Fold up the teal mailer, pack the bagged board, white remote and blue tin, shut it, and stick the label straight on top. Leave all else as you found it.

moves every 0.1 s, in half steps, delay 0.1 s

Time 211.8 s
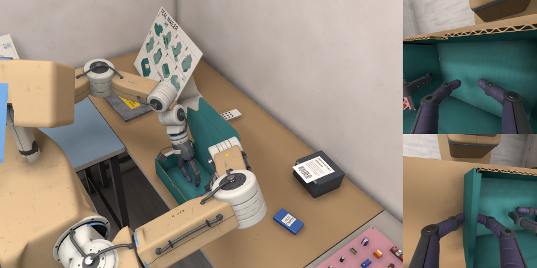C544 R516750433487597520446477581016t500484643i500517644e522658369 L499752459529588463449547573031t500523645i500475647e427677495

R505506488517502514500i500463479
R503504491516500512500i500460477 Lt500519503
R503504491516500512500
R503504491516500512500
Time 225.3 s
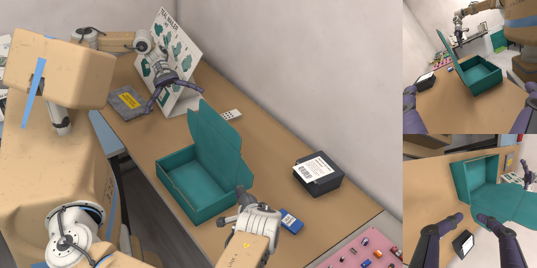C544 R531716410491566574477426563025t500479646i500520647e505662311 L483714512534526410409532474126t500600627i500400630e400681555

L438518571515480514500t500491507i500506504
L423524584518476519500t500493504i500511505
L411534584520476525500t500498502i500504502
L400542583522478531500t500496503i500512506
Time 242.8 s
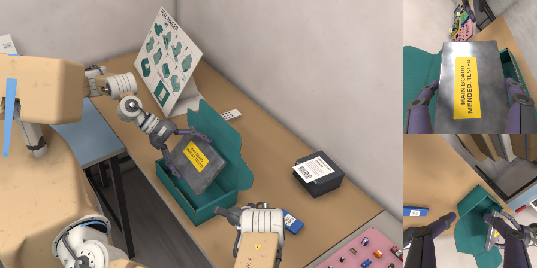C544 R525717400480577561408463516052t500465646i500534647e517660305 L499718453580554476440570461125t500575645i500433647e416695515

hold
L496500501
hold
hold
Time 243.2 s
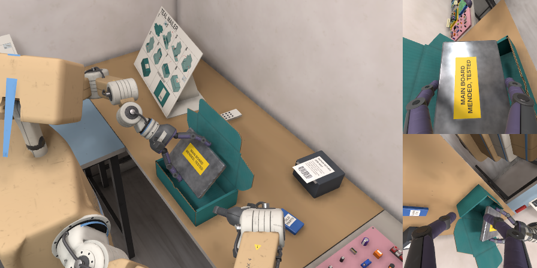C544 R525717400480577561408463516052t500465646i500534647e517660305 L499720454580556479441571461125t500575645i500433647e417696514

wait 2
R496496501
L495496504
R495496504 L493494504
hold
R496496501
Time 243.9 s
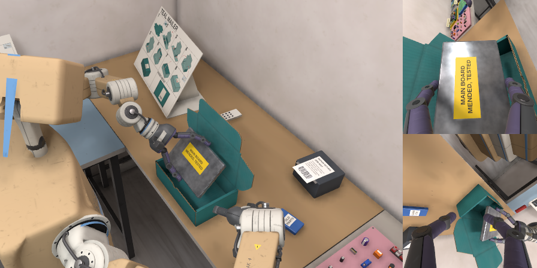C544 R525717400480577561408463516052t500465646i500534647e517660305 L499720454580556479441571461125t500575645i500433647e417695514

hold
L498498501i500519503
L501510502
L504526507
L507544510
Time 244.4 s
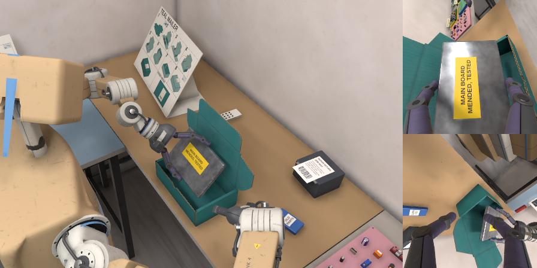C544 R525717400480577561408463516052t500465646i500534647e517660305 L499721455580556479441571461125t500575645i500433647e416696514

L510556512
L507556508
L504548507
L501536504e480526498
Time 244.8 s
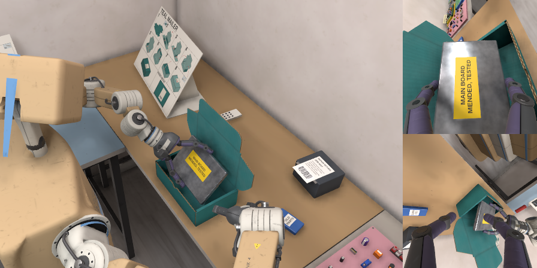C544 R525717400480577561408463516052t500465646i500534647e517660305 L502732457580556479441571461125t500575645i500433647e411706513

L499530502
L498520501
L498514501t500488504i500517503
L498508501t500495502i500507502
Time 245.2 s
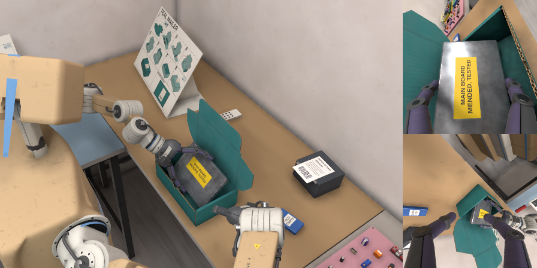C544 R525717400480577561409463516052t500465646i500534647e517660305 L502739457580556479441571461125t500575645i500433647e408711513

Lt500501500i500499500
L496498499t500502499i500497500
Lt500505498i500496500
Lt500505497i500493499
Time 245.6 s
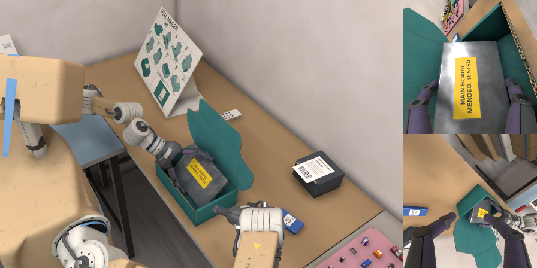C544 R525717400480577561408463516052t500465646i500534647e517660305 L502741457580556479441571461126t500576645i500430647e407712512

hold
hold
hold
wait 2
Lt500504498
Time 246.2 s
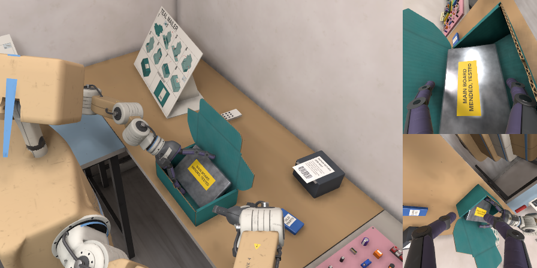C544 R525717400480577561408463516052t500465646i500534647e517660305 L502741457580556479441571461126t500578643i500424645e407712512

Lt500501500i500503501
L498496501t500491503i500505501
L498494499t500490503
L498488499i500506501
L496482499t500495503i500508503
L496476501t500494502i500511503
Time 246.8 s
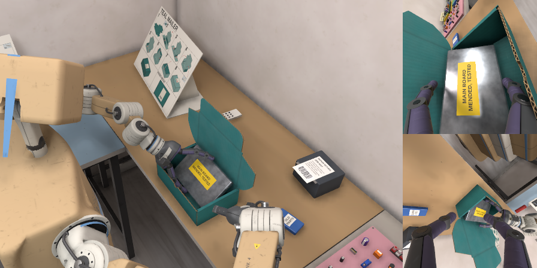C544 R525717400480577561408463516052t500465646i500534647e517660305 L502740457580556479441571461123t500570646i500430647e407712512

L496474501t500493502i500511503
L495464497t500493501i500509502
L493456496t500494501i500508501
L491456497t500500497i500496496
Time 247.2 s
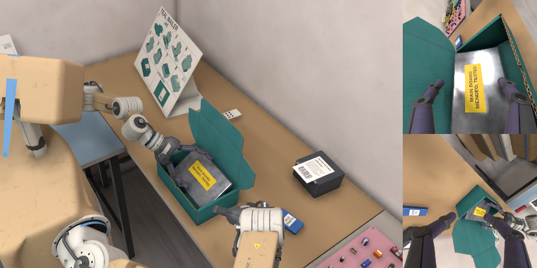C544 R525717400480577561408463516052t500465646i500534647e517660305 L502735457581555479441571461104t500562649i500442650e410708513

L493462496499500502500t500495497i500500496
L496480499490502514500t500492498i500502497
L498502501478502530500t500490500i500508499
L496512501465502544500i500502500
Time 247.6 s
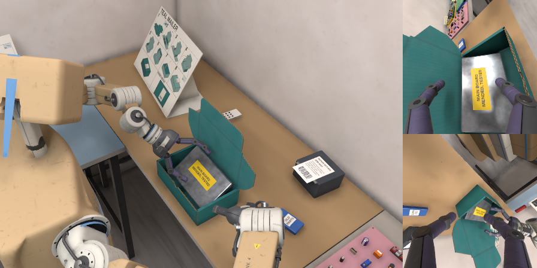C544 R525717400480577561408463516052t500465646i500534647e517660305 L501728456579558477439568460095t500556646i500444647e413702514

L491506499458502553500t500490500i500519500
L489492497458502553500t500501500i500504500
L491484497462502547500t500502499i500503499e533454490
L495488497469500543500t500501499e529446491
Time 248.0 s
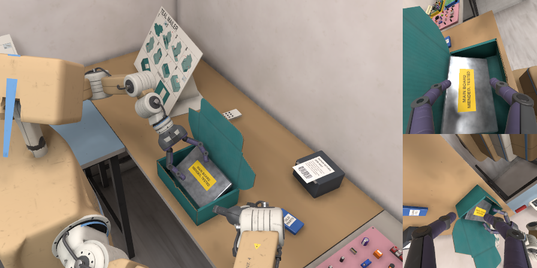C544 R525717400480577561408463516052t500465646i500534647e517660305 L499730455552573455420524446075t500548647i500456647e420693513

L498502501474500539500t500498500i500506500e528448489
L501514504478500532500t500499500i500499500
L502522506481500527500t500499500
L501530504487500519500
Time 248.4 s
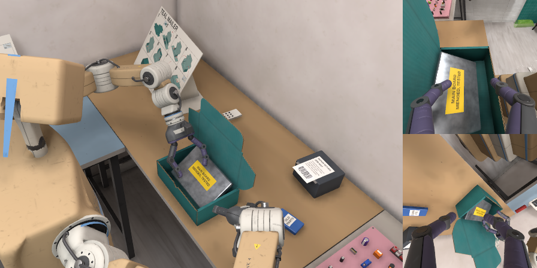C544 R525717400480577561409463516052t500465646i500534647e517661305 L499731455534575443417495444074t500548646i500457647e424686511

L501534504491500513500
L501536502494500508500
L501534502495500506500
L497528503
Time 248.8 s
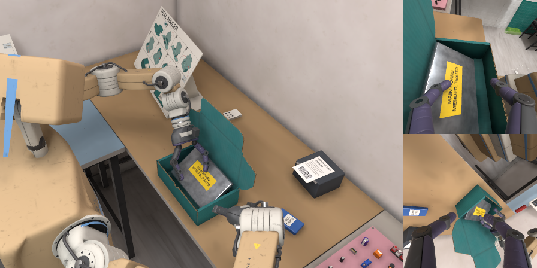C544 R525717400480577561408463516052t500465646i500534647e517660305 L500737455526573437418482445072t500547646i500458646e428687507

L492516502i500489501
L489484499i500490501
L482446501i500498500e491462517
L468432499505500494500e474460531
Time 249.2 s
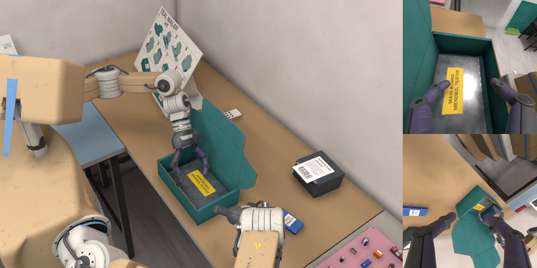C544 R525717400480577561409463516052t500465646i500534647e517660305 L499739456525573436419480445077t500547646i500453647e428688507

L457440496510500486500
L456456494514500479500
L465472496514502477500
L478486496509502483500
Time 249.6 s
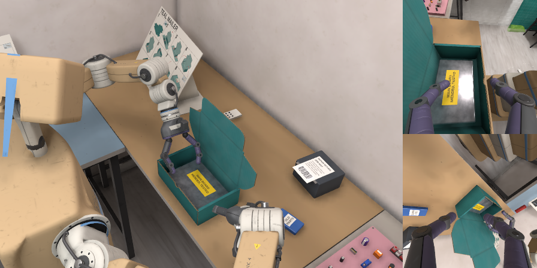C544 R525717400480577561408463516052t500465646i500534647e517660305 L492727455532575442418492444077t500547646i500453647e420684515

L489494497
hold
hold
L483496532507512496500
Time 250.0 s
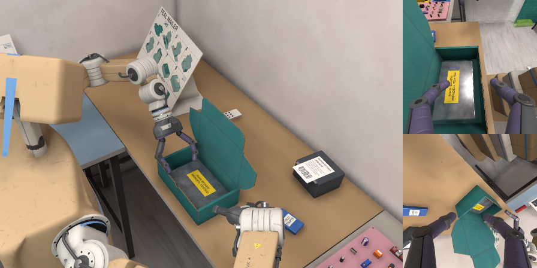C544 R525717400480577561409463516052t500465646i500534647e517660305 L490726455538574445417500444077t500547646i500453647e417685517

L464490565514522492500
L446482596515530487500e443454538
L435474608514536483500e425438542
L424462613511538480500e413440537
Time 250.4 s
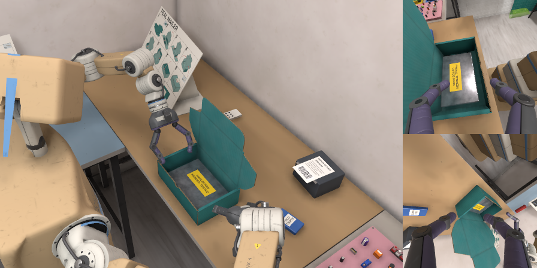C544 R525717400480577561408463516052t500465646i500534647e517660305 L484724466534577446411509456077t500547646i500453647e410680522

L417452605505536475500e406454529
L410442596499534469500e396464523
L403434586493534462500e393474514
L400432570488532454500
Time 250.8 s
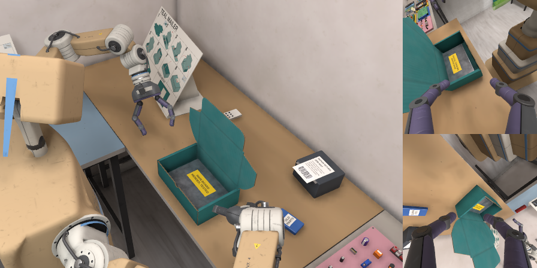C544 R525717400480577561409463516052t500465646i500534647e517660305 L467715489534573441406528480077t500547646i500453647e388670529

L402432557486530448500
L425448535487522458500
L451464519491516471500
L478482505496508487500
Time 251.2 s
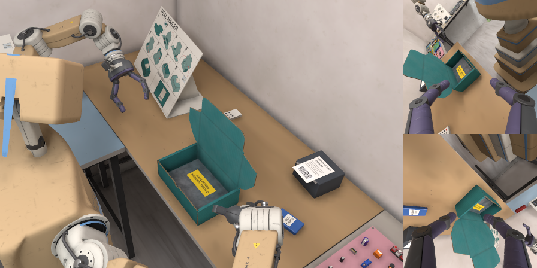C544 R524717400480577561408463516052t500465646i500534647e517660305 L447701501543553427419559495077t500547646i500453647e365670528

hold
hold
hold
L498498499
hold
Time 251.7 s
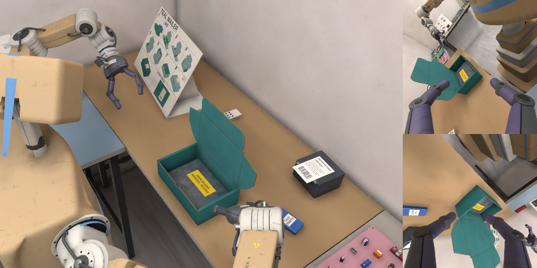C544 R525717401480577561408463516052t500465646i500534647e517660305 L446700502543551426421562496077t500547646i500453647e364670528

B503500497
B510501488
B521501476
B530502466
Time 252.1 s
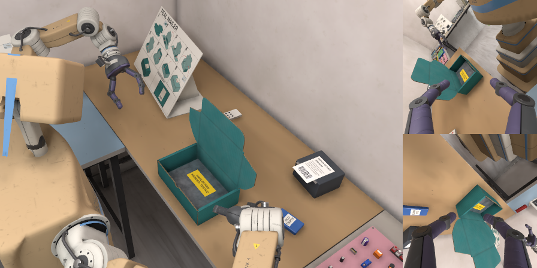C544 R526717400481577561409463517052t500465646i500534647e517660305 L448700502542551425421562498077t500547646i500453647e368670530

B535502461
B537502459
B532502464
B524501473
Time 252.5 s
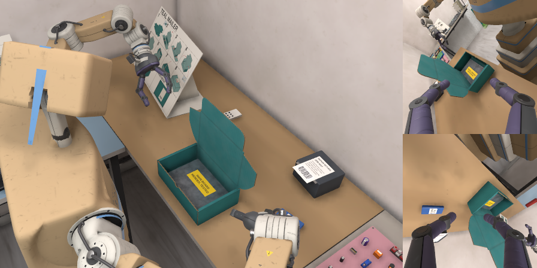C544 R538717396487577563411463527052t500465646i500534647e518660302 L472700506534551421421561506077t500547646i500453647e394670542

B514501484
hold
hold
hold
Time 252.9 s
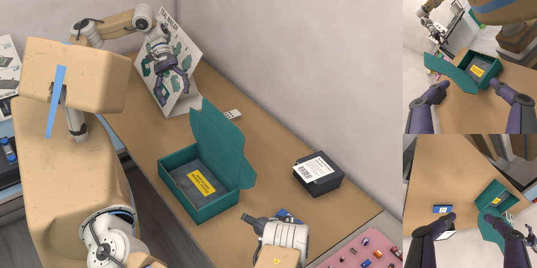C544 R542717393491577564413463532052t500465646i500534647e518661300 L483700506530551419422561510077t500547646i500453647e406670547

hold
hold
hold
hold
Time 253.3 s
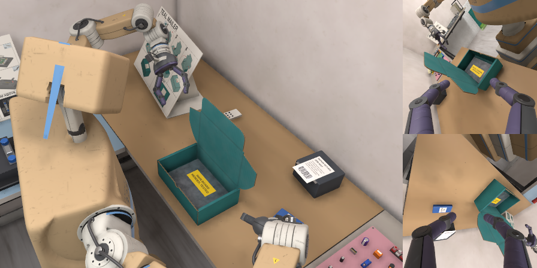C544 R542717393491577564413463532052t500465646i500534647e518660300 L483700506530551419422561510077t500547646i500453647e407670547

L524486509504498486500i500501500
L553476524509496474500t500493500i500511500
L581480538515494466500t500496500i500504500
L595496551522492464500t500490500i500513499
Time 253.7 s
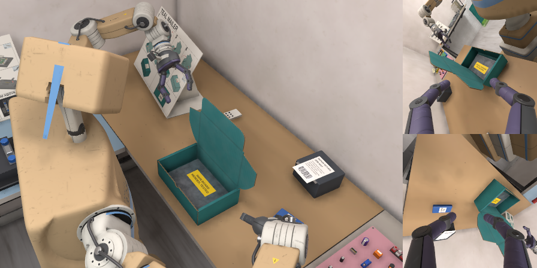C544 R542717393491577564413463532052t500465646i500534647e518660300 L488698509535550421427568511073t500545646i500456647e409669547

L593532557530494474500t500501500i500498500
L583568558538494488500t500502500
L569596556548496500500
L556608552554498506500
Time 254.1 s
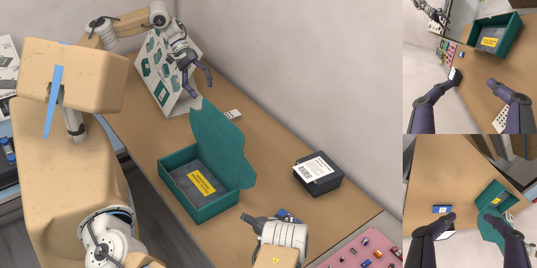C544 R542717393491577564413463532052t500465646i500534647e518660300 L507704521547558433440576524065t500542646i500460647e422667545

L550610554566504511500
L549606558577512514500e593478455
L545584557582518517500
L542560554584522516500
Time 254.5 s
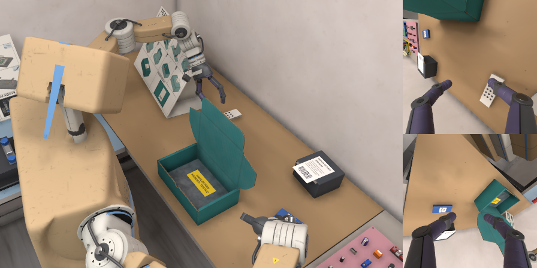C544 R542717393491577564413463532052t500465646i500534647e518660300 L519728533540584462437555556069t500543646i500458647e439664538

L539536545581524513500
L538518534574526511500
L520504519547516509500
L506498506520506504500
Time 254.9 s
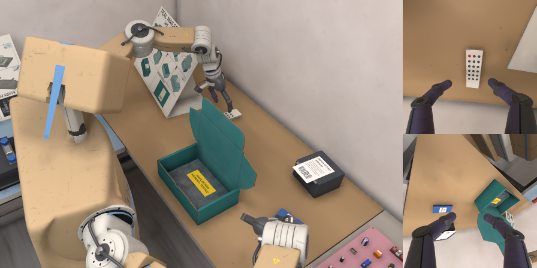C544 R542717393491577564413463532052t500465646i500534647e518660300 L527738544528596508447508585069t500543646i500457647e455661526

L497498503506500500500
hold
hold
hold
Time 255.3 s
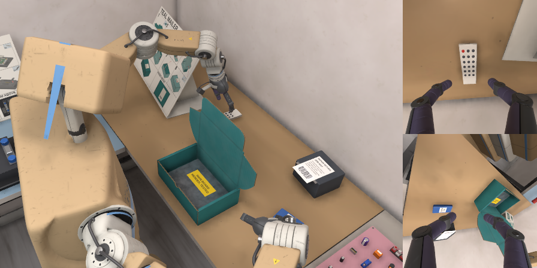C544 R542717393491577564413463532052t500465646i500534647e518660300 L528738545527595516449500586069t500543646i500457647e457660524

hold
hold
L497500497
hold
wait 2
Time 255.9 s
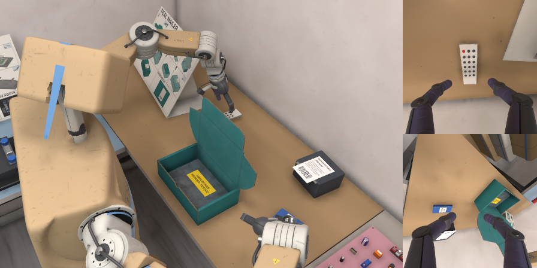C544 R542717393491577564413463532052t500465646i500534647e518660300 L529738545527595516449500586069t500543646i500457647e457660524

L500520500t500495500i500505500
L505540503
L507554502t500495500i500505500
L505554503t500499500i500501500
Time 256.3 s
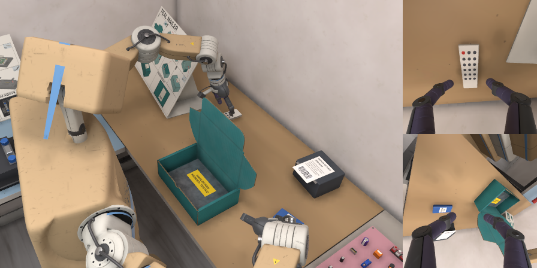C544 R542717393491577564413463532052t500465646i500534647e518660300 L530744545526595516449500586061t500539646i500461647e459663523

L501548502t500493499i500510499
L498540501t500495500i500505500
L498524499t500488500i500512500
L496508499t500497500i500506499
